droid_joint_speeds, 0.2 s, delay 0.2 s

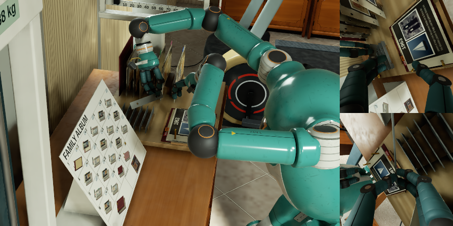R joints 111 87 -79 88 131 -93 79, 482 -296 129, -25 42 -87, 56 -68 -48, 0, tips 0 -7 145, 12 7 146, -12 7 146. L joints 114 22 -57 108 68 -85 60, 400 -194 151, 29 -47 -83, -58 61 -55, 56, tips 0 43 146, 12 -29 147, -12 -31 147. Torso joints 392. Base. Camera 691 1389 1104, -13 -84 -53, -99 12 5

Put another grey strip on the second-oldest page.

[0.00, 0.27, -0.12, 0.35, 0.35, 0.25, 0.34, 1.00, 0.000, 0.000, 0.000, 0.000, 0.000, 0.000, 0.000, 0.000, 0.000, -0.20, 0.16, -0.01, 0.01, -0.25, 0.48, -0.58, 0.71, 0.000, -0.011, -0.002, 0.000, 0.007, -0.003, 0.000, 0.006, 0.000, 0.004, 0.000, 0.000, 0.00]
